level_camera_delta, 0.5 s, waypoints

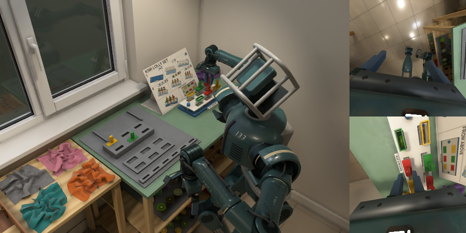R 215 966 1642, 0 100 1, -73 -1 68, 24. L 58 886 700, 0 100 0, -24 0 97, 110. Base. Camera 1136, 0 60 80, 100 0 0

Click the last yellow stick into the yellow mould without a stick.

R347498380499499500500 L500500500 B500500500
